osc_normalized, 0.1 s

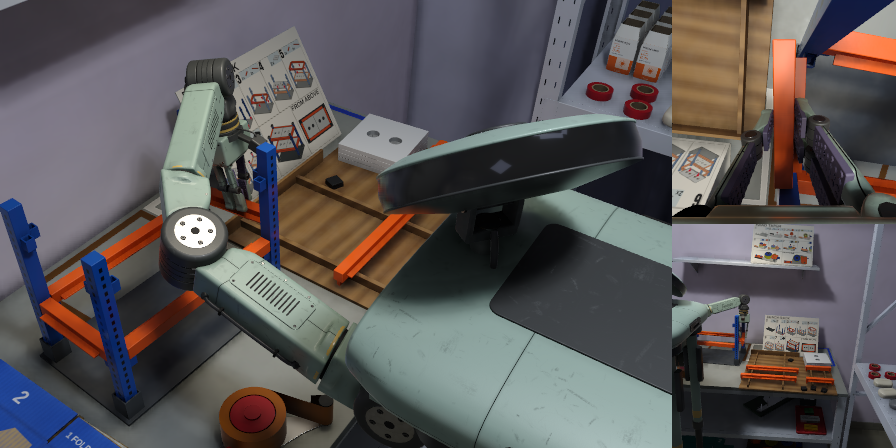R 737 -261 185, -17 -2 -98, -11 99 0, 22. Base. Camera -40 584 1043, 43 -65 -63, -83 -56 2

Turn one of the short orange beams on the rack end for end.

[0.005, 0.026, 0.001, -0.004, -0.002, -0.028, 0.80, 0.000, 0.000, 0.000]
